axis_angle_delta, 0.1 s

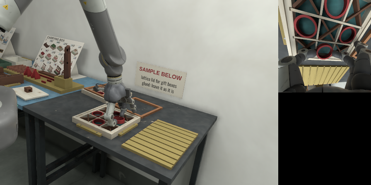R 545 152 34, 18 1 -98, 76 63 15, 46, tips 0 -36 159, 30 100 174, 0 33 161, -30 100 174. Camera 175 -613 447, 49 81 -31, 87 -48 11

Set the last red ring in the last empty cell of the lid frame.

position: 0.1 0.2 -0.1; rotation: -0.94 -0.27 -0.19 0.5; gripper: 3.1; thumb: 0.0 0.2 -0.1; index: 0.0 0.0 0.0; middle: 0.0 -0.3 -0.1; ring: 0.0 0.0 0.0
